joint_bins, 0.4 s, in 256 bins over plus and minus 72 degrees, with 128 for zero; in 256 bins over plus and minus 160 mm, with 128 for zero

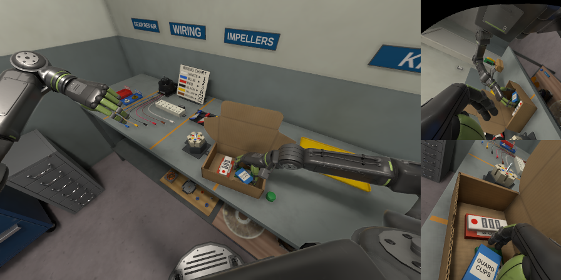R joints 53 77 -78 128 54 -41 36, 375 -225 34, -7 12 -99, 89 46 -1, 84, tips 16 -5 124, 24 94 125, 6 94 126, -10 42 57, -22 41 52. L joints 83 37 -56 56 133 -107 -103, 515 189 293, 9 -51 -85, 67 66 -33, 32, tips 15 -24 125, 24 -70 125, 7 -70 125, -10 -40 66, -22 -39 60. Torso joints 397. Base. Head -12 46. Camera 101 -17 567, 68 -14 -72, -21 -98 0

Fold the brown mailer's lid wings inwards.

141 134 138 136 150 114 121 221 127 131 128 128 128 128 128 126 128 128 129 131 128 127 131 128 128 128 128 128 128 128 83 128 128 128 128 128 128 128 128 128 128 128 128 128 128 128 128 128 128 128 128 128
